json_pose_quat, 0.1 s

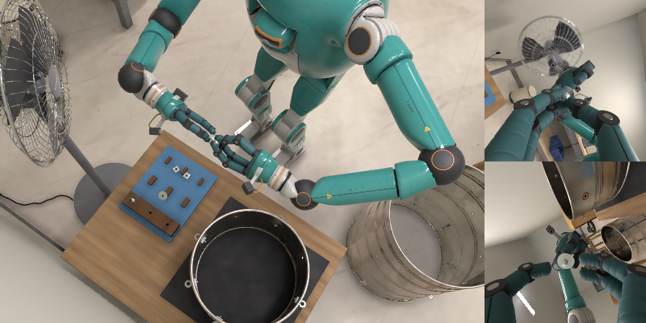R 482 138 265, -18 98 -12, -39 -18 -90, 36, tips 0 -27 129, 12 26 131, -12 26 131. L 471 161 259, 27 -96 7, -38 -4 93, 0, tips 0 6 144, 12 -7 146, -12 -1 145. Base. Camera 753 484 1253, -27 -24 -93, -73 68 4
{"right": {"position": [0.482, 0.138, 0.265], "rotation": [0.634, -0.741, 0.092, 0.200], "gripper": 0.036, "thumb": [0.000, -0.027, 0.129], "index": [0.012, 0.026, 0.131], "middle": [-0.012, 0.026, 0.131]}, "left": {"position": [0.471, 0.161, 0.259], "rotation": [0.691, 0.682, -0.038, 0.235], "gripper": 0.000, "thumb": [0.000, 0.006, 0.144], "index": [0.012, -0.007, 0.146], "middle": [-0.012, -0.001, 0.145]}, "base": [0.000, 0.000, 0.000]}

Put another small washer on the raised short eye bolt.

{"right": {"position": [0.485, 0.119, 0.267], "gripper": 0.037, "thumb": [0.000, -0.028, 0.130]}, "left": {"thumb": [0.000, -0.003, 0.139], "index": [0.012, 0.002, 0.142], "middle": [-0.012, 0.006, 0.142]}}
